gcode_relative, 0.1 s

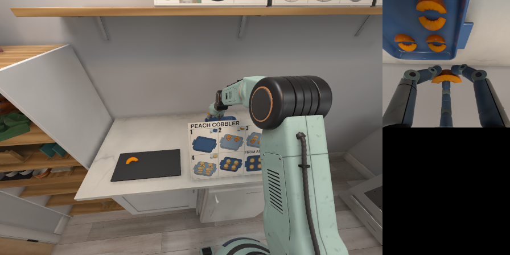R 696 1 137, 56 1 -83, 39 88 27, 24, tips 0 -19 147, 18 10 147, -17 10 147. Base. Camera 51 202 656, 72 -7 -69, -9 -100 0

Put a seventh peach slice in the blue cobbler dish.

G91 G1 X-7.7 Y-21.7 Z-7.9 A-0.3 B5.0 C-0.7 S8.9
